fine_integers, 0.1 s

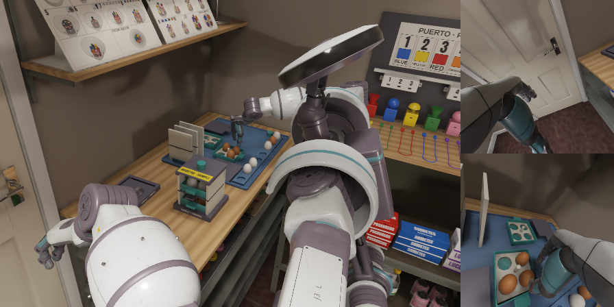R 481 -666 99, 0 0 -100, 59 -80 0, 24, tips 22 27 153, 22 89 154, 9 54 92. L 547 417 304, 1 0 -100, -100 -1 -1, 119, tips 22 14 152, 30 -130 154, 6 -130 154. Base. Camera 99 837 931, 23 -83 -51, -95 -29 5
48058,-66594,9865,29799,9825,13,2397,2179,2707,15328,2213,8882,15440,852,5406,9230,54715,41727,30405,-22221,22089,-94,11900,2152,1356,15193,2991,-12965,15358,582,-13018,15446,0,0,0

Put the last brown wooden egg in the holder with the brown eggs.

48103,-66608,9919,29793,9813,15,2432,2167,2724,15328,2195,8856,15433,847,5426,9237,54715,41726,30428,-22219,22086,-97,11900,2152,1356,15193,2992,-12965,15358,582,-13018,15446,-5,14,-1
